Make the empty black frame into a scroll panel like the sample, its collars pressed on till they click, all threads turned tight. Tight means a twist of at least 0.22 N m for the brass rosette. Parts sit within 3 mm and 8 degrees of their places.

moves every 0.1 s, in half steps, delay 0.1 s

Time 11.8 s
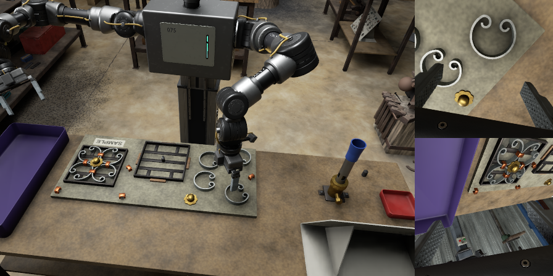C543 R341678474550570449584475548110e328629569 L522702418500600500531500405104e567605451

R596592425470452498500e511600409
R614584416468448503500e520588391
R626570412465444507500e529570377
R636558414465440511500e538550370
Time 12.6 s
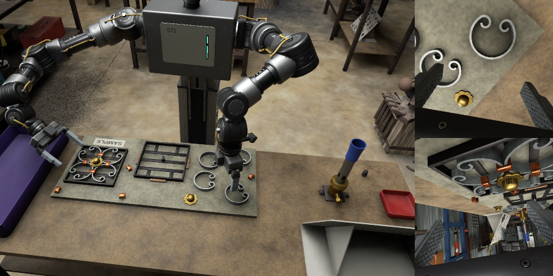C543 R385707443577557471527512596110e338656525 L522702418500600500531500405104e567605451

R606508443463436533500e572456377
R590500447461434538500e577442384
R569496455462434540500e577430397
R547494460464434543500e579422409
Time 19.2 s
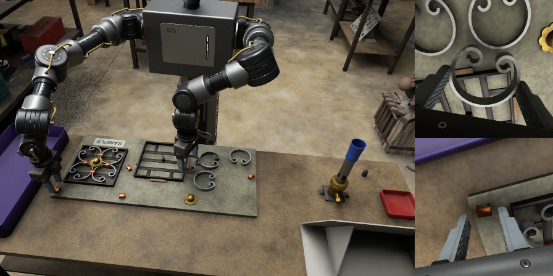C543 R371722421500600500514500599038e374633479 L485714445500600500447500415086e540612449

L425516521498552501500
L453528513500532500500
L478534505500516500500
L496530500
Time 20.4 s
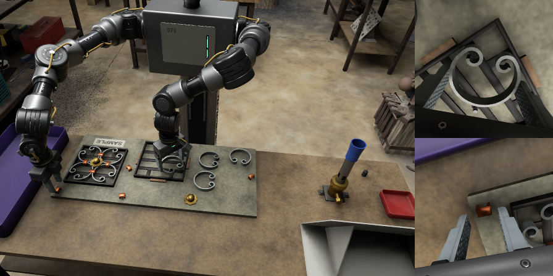C543 R371722421500600500514500599038e374633479 L471721448500600500423500436086e522617452

L501520502
L500520500
L500516500
L500510500
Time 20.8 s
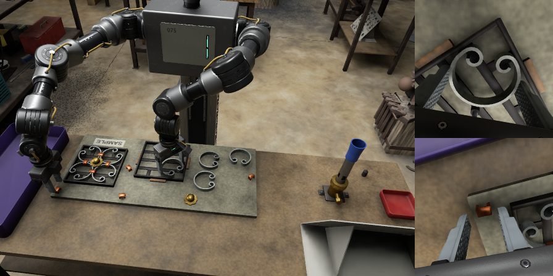C543 R371722421500600500514500599038e374633479 L471725448500600500423500436086e522620451

hold
L501502502
hold
hold
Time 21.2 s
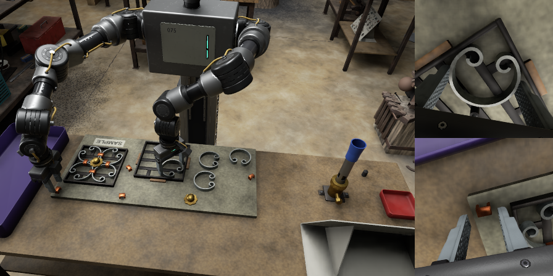C543 R371722421500600500514500599038e374633479 L471726448500600500423500436086e522621451

hold
L500500500500500500510
L500500500500500500508
hold
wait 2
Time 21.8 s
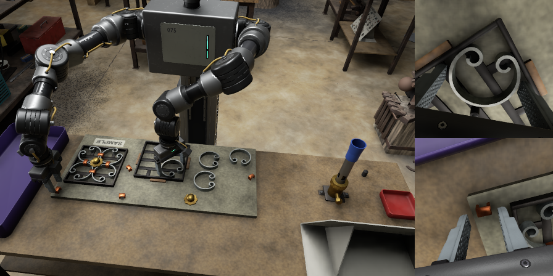C543 R371722421500600500514500599038e374633479 L471726448500600500423500436094e521622451

hold
L501486502
L501464502
L519448506500506500500e525450501
L552442514500520500500
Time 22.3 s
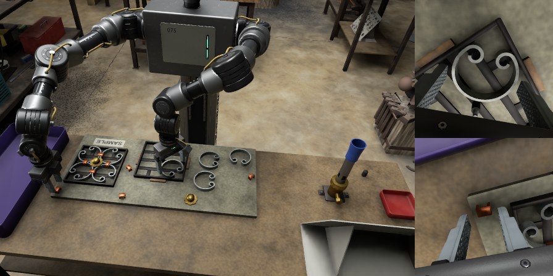C543 R371722421500600500514500599038e374633479 L471722449500600500423500437094e522620451

L589454524500534500503
L613476531500544500500
L626494534500548500504
L627500536502548499500e602478497
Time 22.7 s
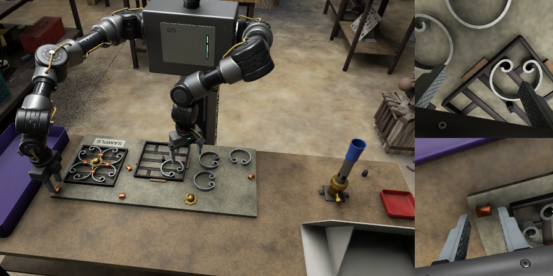C543 R371722421500600500514500599038e374633479 L488715453500600499410499456098e536609450

L627500536502548499500e606488501
L625500537502548499500e621506503
L625500537502548499504e626514509
L627502536500548500500e635526518
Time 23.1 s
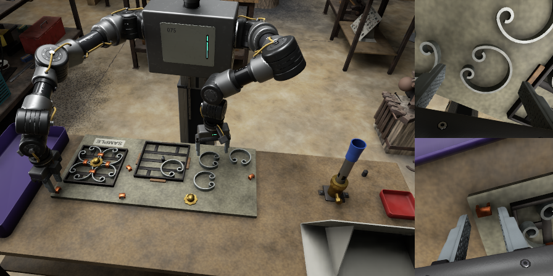C543 R371722421500600500514500599038e374633479 L510715459500600500401500484098e557607450

L620506532500546500500e630530525
L608514530500542500500e617534530
L579522522501532497500e591544523
L546530515501518497500e554552513
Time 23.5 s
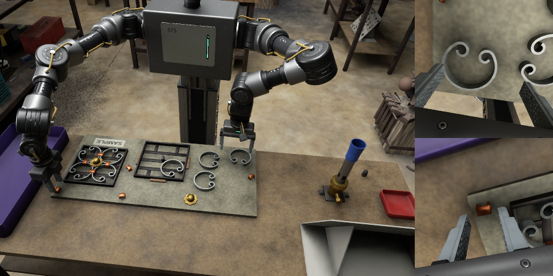C543 R371722421500600500514500599038e374633479 L535717466499600500402499518102e583613454

L516528505
hold
hold
hold
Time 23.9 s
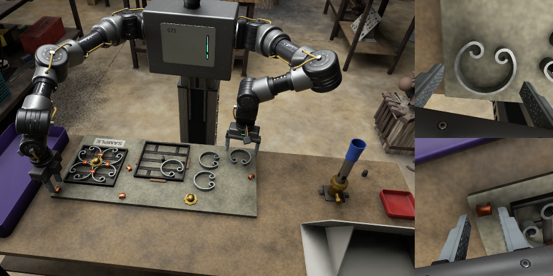C543 R371722421500600500514500599038e374633479 L539721467500600500403500523102e590620455

hold
L500514500500500500497
L499528498500500500495
L499534498
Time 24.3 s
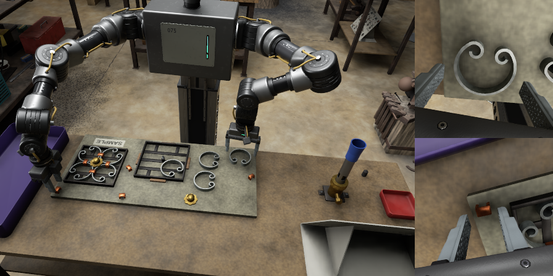C543 R371722421500600500514500599038e374633479 L539722467500600500403500523097e590621455

L499528498
L500516500
L498506501498500501478
L498500501
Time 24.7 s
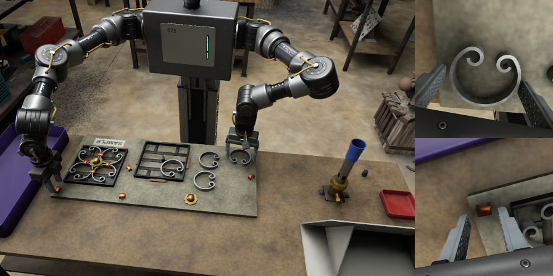C543 R371722421500600500514500599038e374633479 L539727466500600500403500523090e589626454

hold
hold
L500500500
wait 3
L500496500
L500474500
L495450498500502500500
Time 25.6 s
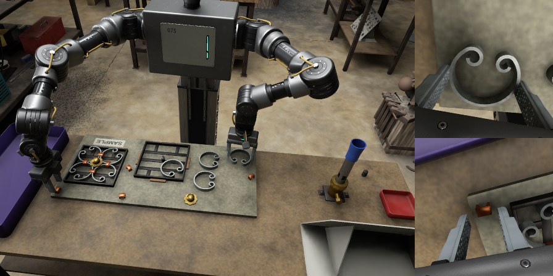C543 R371722421500600500514500599038e374633479 L539727466500600500403500523086e589626454

L465432493500508500500
L431430488500514500500e431436484
L396452482500522500500e393450472
L373478476500526500500
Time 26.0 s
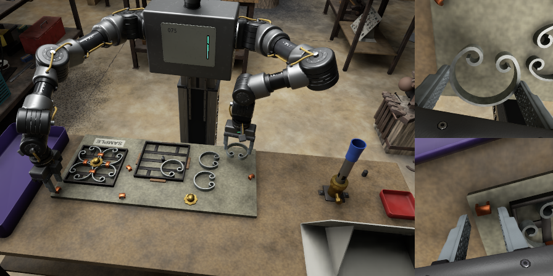C543 R371722421500600500514500599038e374633479 L533716465500600500404500527086e584616453

L365496473502528499500
L362500472500528500500
L365500473500530500500
L364498476498530501500e373500498
